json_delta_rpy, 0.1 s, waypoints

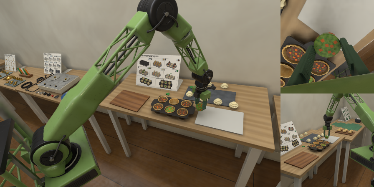R 897 -44 83, 0 0 -100, -9 -100 0, 56. Base. Camera 264 -588 822, 32 75 -58, 85 -50 -18

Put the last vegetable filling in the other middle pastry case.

{"arm": {"position": {"x": -53.1, "y": 146.9, "z": 10.0}, "rotation": {"roll": 0.1, "pitch": 0.4, "yaw": 0.0}, "grip": 0.44}, "base": {"forward": -0.4, "left": 0.6, "turn_left": 0.0}}
